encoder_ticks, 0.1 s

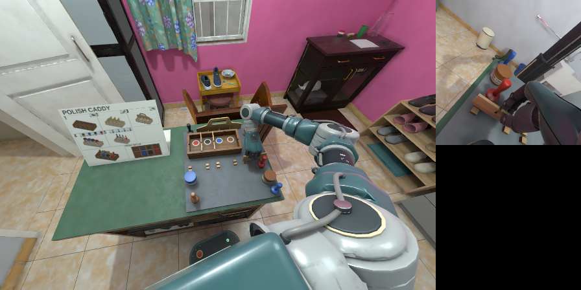R joints 48 55 -66 76 91 -108 -147, 403 -338 67, -6 1 -100, -97 23 6, 2, tips 15 38 125, 24 55 126, 6 55 126, -10 40 66, -22 39 60. Torso joints 840. Base. Head -22 55. Camera 121 -33 701, 53 -21 -82, -38 -93 0
2598,2668,1292,2916,3089,823,380,2,15,38,125,24,55,126,6,55,126,-10,40,66,-22,39,60,840,0,0,2048,1797,2674

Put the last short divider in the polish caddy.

2604,2683,1318,2924,3130,815,453,0,16,54,120,22,48,123,6,50,122,-10,40,63,-21,39,58,840,0,0,2048,1798,2674
